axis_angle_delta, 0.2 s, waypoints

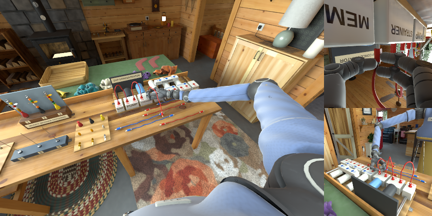R 944 -124 114, 56 81 -17, -81 58 8, 1, tips 0 -14 160, 15 13 162, -15 7 158. Base. Head -16 46. Camera 118 -13 762, 67 -20 -71, -28 -96 0

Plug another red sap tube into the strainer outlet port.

position: -0.1 0.0 -0.5; rotation: -0.33 0.95 -0.01 0.2; gripper: 0.0; thumb: 0.0 2.4 -1.8; index: 0.0 -2.3 -1.4; middle: 0.0 -1.4 -0.8
base: 0.0 0.0 0.0
